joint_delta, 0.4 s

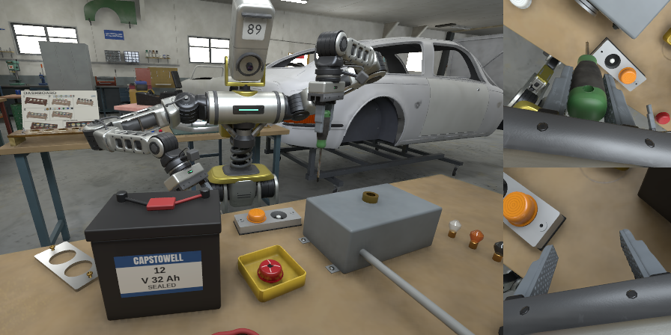R joints 48 69 -55 124 -103 53 -2, 433 -183 83, 40 50 -76, 78 -62 0, 74. L joints 127 35 -102 97 -59 98 92, 411 144 292, 0 1 -100, 54 -84 -1, 34. Torso joints 475. Base. Camera 1065 -221 426, -91 23 -34, 23 97 2

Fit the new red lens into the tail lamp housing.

R437621531375841515001500 L500500500500500500500468 B500500500
